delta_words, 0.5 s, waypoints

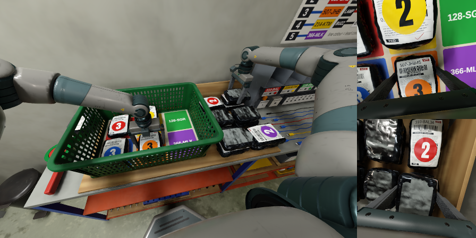R 371 469 665, 0 100 0, -20 0 98, 119. L -149 551 350, 0 100 0, 98 0 20, 128. Base. Head -18 46. Camera 594, 0 72 69, 100 0 0

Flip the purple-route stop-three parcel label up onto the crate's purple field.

R left 20 up 95 near 18 tipnear 1 tipleft 7 close 10 L left 1 up 106 near 1 tipaway 0 B500500500 E501500
